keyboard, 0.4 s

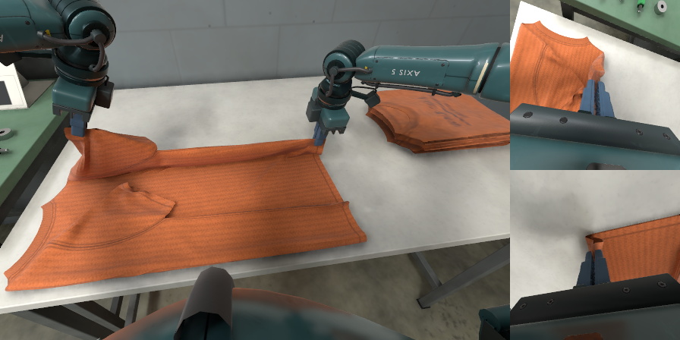R 162 383 482, -2 99 15, 15 15 -98, 3. L -334 269 374, -49 87 2, -17 -12 98, 5. Base. Head -9 46. Camera 1259, 0 72 70, 100 0 0

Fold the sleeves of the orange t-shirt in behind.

R> d2 f3 s12 i6 j1 x3 L> d5 f13 s37 i7 q4 l1 x1
